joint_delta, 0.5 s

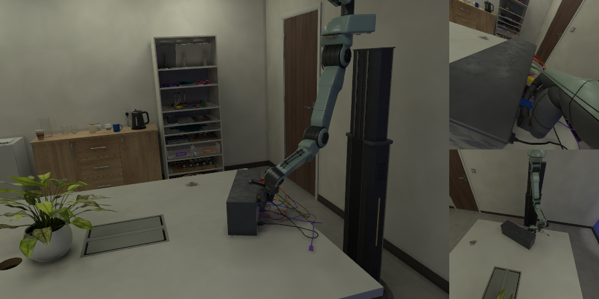R joints -33 19 58 -34 -105 149, 506 105 862, 20 -17 -96, -38 -92 8, 4, tips 20 40 128, 24 72 131, 8 54 76, -13 52 67. Torso joints 841. Base. Camera 927 1598 1574, -16 -95 -26, -98 18 -5

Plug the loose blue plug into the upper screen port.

R509514480495512492496t507527483i506472481m500500500r500500500 B500500500
